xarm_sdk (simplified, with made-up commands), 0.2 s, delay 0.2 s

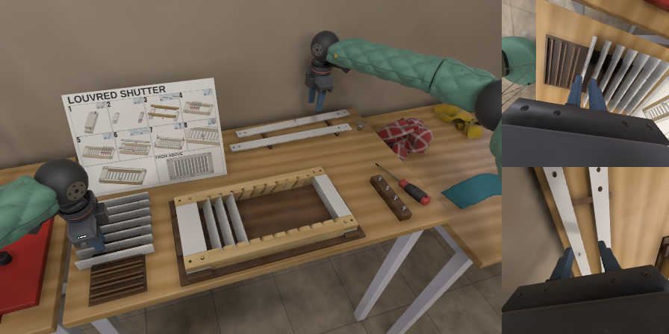R 996 -307 108, 0 0 -100, -100 -3 0, 47. L 628 409 95, 2 0 -100, 100 6 2, 14. Base. Camera 139 194 736, 68 -21 -70, -29 -96 1
right.set_servo_cartesian([996.5, -307.2, 108.2, 179.7, 0.3, -88.3])
right.set_gripper_position(362)
left.set_servo_cartesian([627.6, 408.7, 95.1, 178.7, 0.2, 93.3])
left.set_gripper_position(108)
base.move(0.0, 0.0, 0.0)

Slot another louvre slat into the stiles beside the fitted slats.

right.set_servo_cartesian([996.7, -307.5, 108.0, 179.7, 0.4, -88.3])
left.set_servo_cartesian([627.8, 424.3, 73.9, 180.0, -0.1, 89.7])
left.set_gripper_position(131)
base.move(0.0, 0.1, 0.0)
